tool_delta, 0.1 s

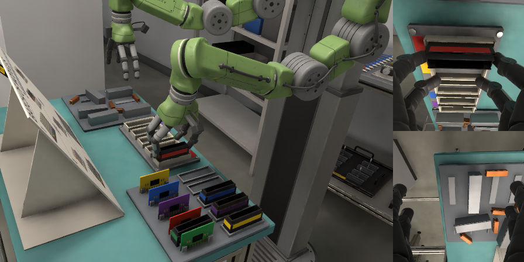R -201 445 1122, 0 100 0, 54 0 -84, 126, tips 18 -74 147, 18 74 147, -18 74 147, -18 -74 147. L -19 493 763, -13 97 20, -84 0 -55, 78, tips 18 48 147, 18 -46 146, -18 -32 146, -18 32 146. Base. Camera 542, 5 51 86, 100 -10 0

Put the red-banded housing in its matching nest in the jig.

R500500500 L502501505500500500484t500481498i500528496m500514497r500486497 B500500500
